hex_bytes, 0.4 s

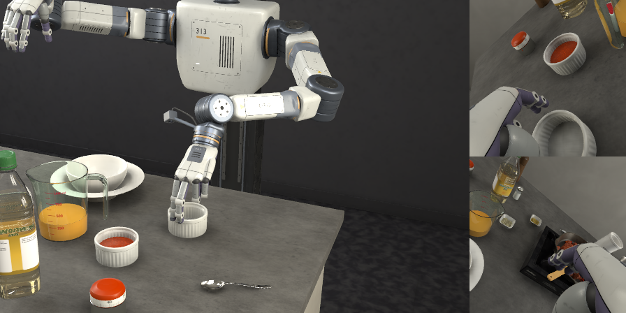R -480 364 1567, 0 100 0, -33 0 -94, 96, tips 15 -12 123, 21 106 124, 4 106 125, -13 107 122, -28 104 102. L -81 653 1280, 0 100 0, 35 0 94, 96, tips 15 12 123, 24 -105 124, 6 -106 125, -10 -40 67, -22 -39 60. Camera 714, 1 38 92, 100 -4 0

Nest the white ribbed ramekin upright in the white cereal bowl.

80080080080080080000080080080080080080080080080080080080080080080080180587F800800800000800800800800800800800800800800800800800800800
